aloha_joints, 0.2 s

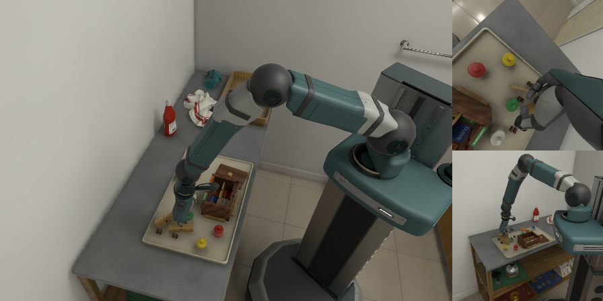R joints 43 64 90 17 -70, 423 -373 99, -45 -36 -82, 78 30 -55, 10, tips 18 28 107, 18 62 108, 6 44 74. Torso joints 771. Base. Camera 810 160 1047, -51 -49 -70, -74 67 6
[0.748, 1.116, 1.571, 0.303, -1.216, 0.10, 0.018, 0.028, 0.107, 0.018, 0.062, 0.108, 0.006, 0.044, 0.074, 0.771, 0.000, 0.000, 0.000]

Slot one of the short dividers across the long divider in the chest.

[0.697, 1.190, 1.394, 0.510, -1.481, 0.05, 0.018, 0.033, 0.107, 0.018, 0.059, 0.108, 0.006, 0.044, 0.074, 0.771, 0.000, 0.000, 0.000]
